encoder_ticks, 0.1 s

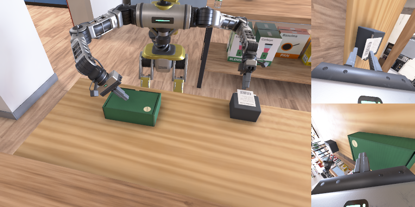R joints 85 36 -84 66 -57 76 -161, 547 -124 138, -7 64 -77, 9 -76 -64, 0. L joints 117 129 -123 128 -106 41 -96, 344 445 87, 76 -10 -64, 64 -8 77, 34. Torso joints 359. Base. Camera 1183 76 711, -73 -8 -68, -11 99 0
3018,2459,1091,2799,1394,2916,215,0,3376,3521,645,3504,847,2516,955,34,359,0,0,2048

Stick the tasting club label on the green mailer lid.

3020,2459,1092,2799,1395,2918,217,0,3394,3497,629,3498,825,2518,986,34,356,0,0,2048
